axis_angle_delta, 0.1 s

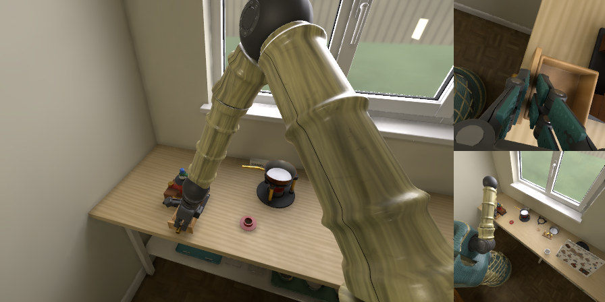R 637 69 88, 14 31 -94, 91 -42 0, 12. Base. Camera 137 -16 783, 79 -15 -59, -18 -98 0

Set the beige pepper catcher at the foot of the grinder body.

position: 3.2 3.3 -1.5; rotation: -0.08 -0.43 -0.90 1.1; gripper: 0.8
base: 0.0 0.0 0.0
